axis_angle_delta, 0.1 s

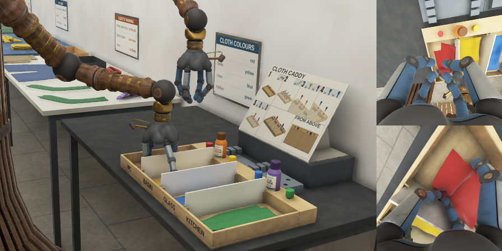R 615 -134 851, -4 -2 -100, 88 46 -5, 1, tips 0 -4 175, 110 0 179, 1 16 178, -140 0 161. L 726 18 1081, 0 0 -100, 92 -39 0, 30, tips 0 25 179, 28 0 179, 0 -25 178, -28 0 179. Base. Camera 757 -1816 1521, -2 96 -29, 100 3 3

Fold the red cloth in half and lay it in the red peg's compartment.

right position: 0.0 0.1 0.4; gripper: 0.0; thumb: 0.0 0.8 -0.5; index: 0.0 0.0 0.0; middle: -0.1 -0.9 -0.5; ring: 0.0 0.0 0.0
left gripper: 3.0; thumb: 0.0 0.0 0.0; index: 0.0 0.0 0.0; middle: 0.0 0.1 0.0; ring: 0.0 0.0 0.0
base: 0.0 0.0 0.0
